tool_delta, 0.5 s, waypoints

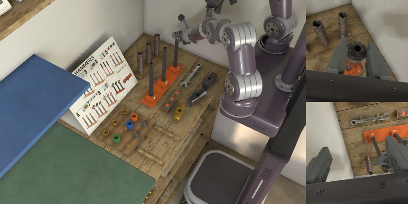R 296 1060 1355, 0 100 0, -53 0 -85, 94. L 135 1187 1374, -31 62 72, 92 0 39, 33. Base. Camera 1452, 1 79 62, 100 -1 0

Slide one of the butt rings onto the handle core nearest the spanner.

R500500500500500500500 L392501585500500500467 B500500500
